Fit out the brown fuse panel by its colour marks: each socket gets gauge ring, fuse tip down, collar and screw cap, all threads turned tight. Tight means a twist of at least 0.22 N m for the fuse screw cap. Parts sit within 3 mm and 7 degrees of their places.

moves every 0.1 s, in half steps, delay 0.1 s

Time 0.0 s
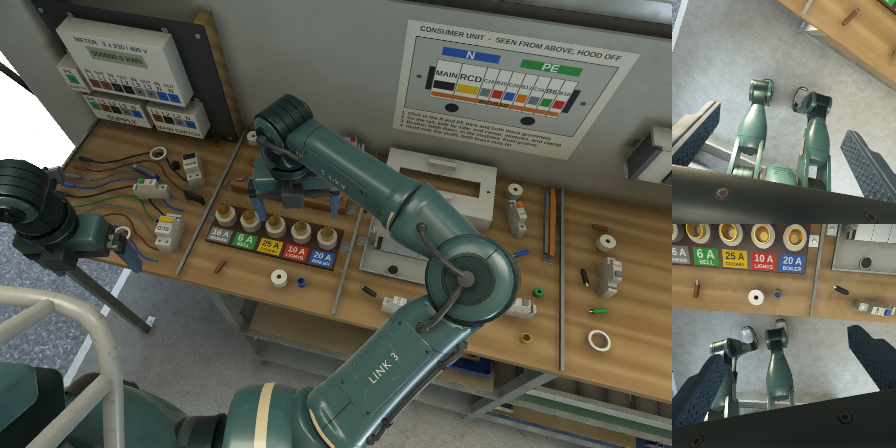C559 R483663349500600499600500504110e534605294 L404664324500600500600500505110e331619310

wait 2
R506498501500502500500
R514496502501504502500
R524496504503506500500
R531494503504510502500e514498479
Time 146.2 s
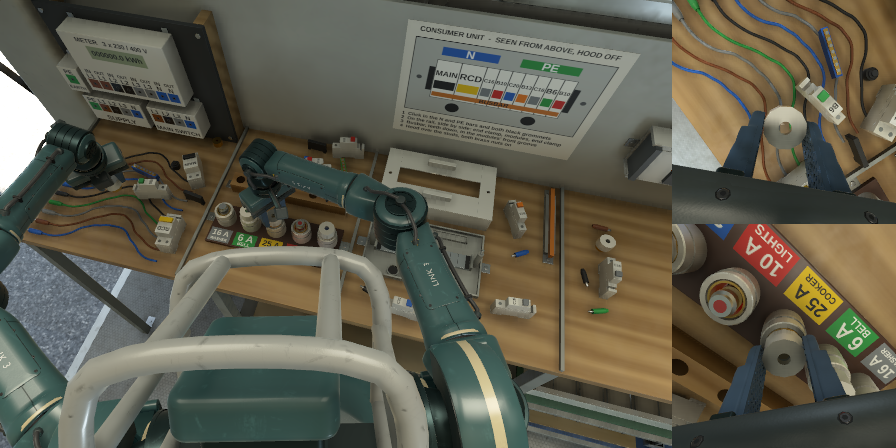C559 R462723383499600499417499444034e525656343 L374701394482594529586500551035e373640304

R501500502502612499500
R501500502502612499500
R501500502500612500500
R501500502500612500500
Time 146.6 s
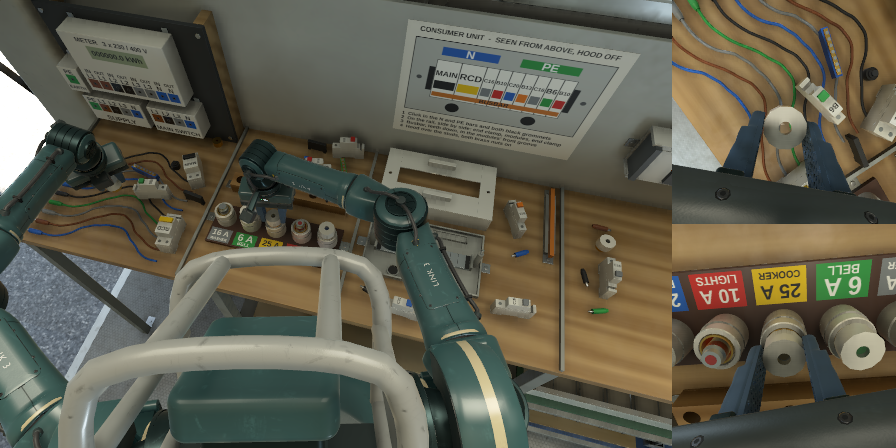C559 R462723383500600500402500520034e525657343 L374701394482594529586500551035e373640304

R501500502500612500500
R501500502500612500500
R501500502500612500500
R501500502500612500500
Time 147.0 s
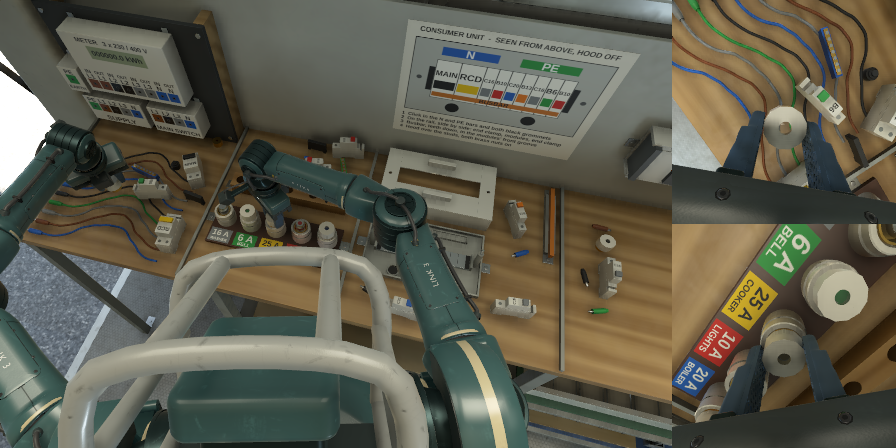C559 R462723383500600500455500589034e525657343 L373701394482594529586500551035e373640304

R501500502500610500500
R501500502500592500500
R501500502501570502510
R501500502500544500500
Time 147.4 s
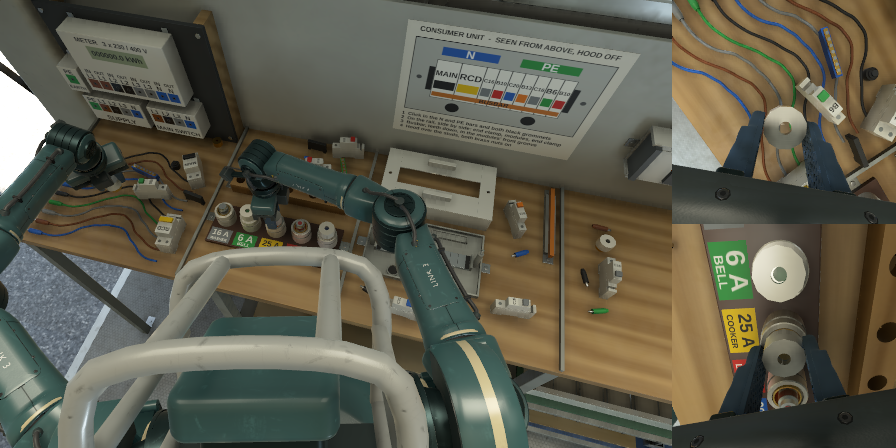C559 R462723383500600500514500599034e525657343 L373701394482594529586500551035e373640304

R500500500500522500500
hold
hold
hold
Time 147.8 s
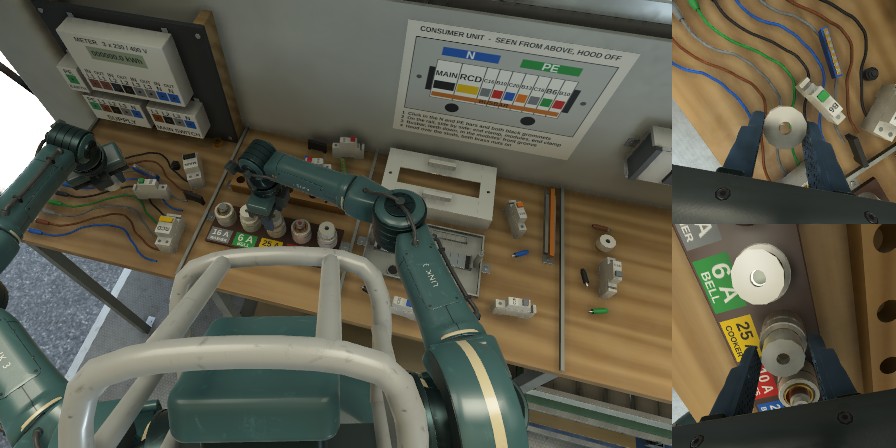C559 R462723383500600500529500596044e525657343 L374701394482594529586500551035e373640304

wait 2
R500500500500456500500
R500500500500412500500
R500500500500390500500
R500500500500390500500
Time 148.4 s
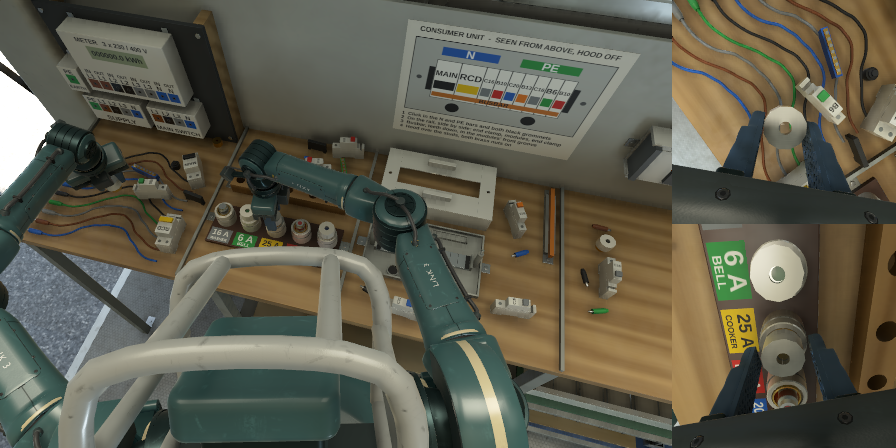C559 R462723383500600500489500599044e525657343 L374701394482594529586500551035e373640304

R500500500502390499500
R500500500502390499500
R500500500499390498500
R500500500499390498500
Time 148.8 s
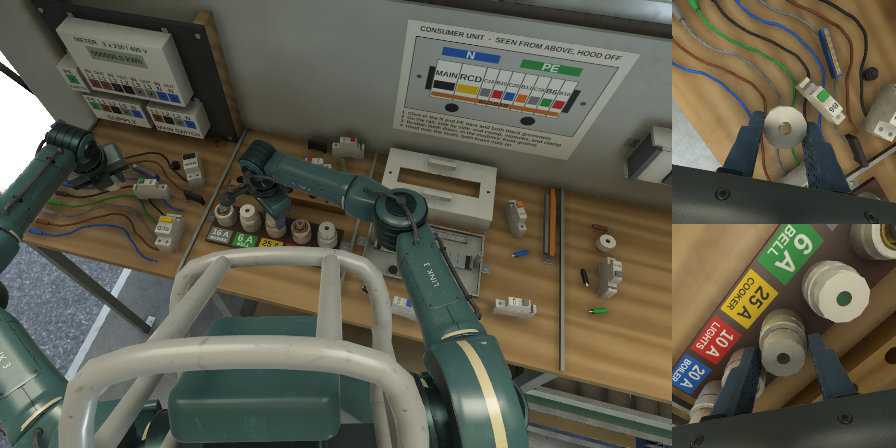C559 R462723383500600501422500562044e525657343 L374701394482594529586500551035e373640304

R499500498500388500500
R500500500500388500500
R500498500500390500500
R500498500502390499500
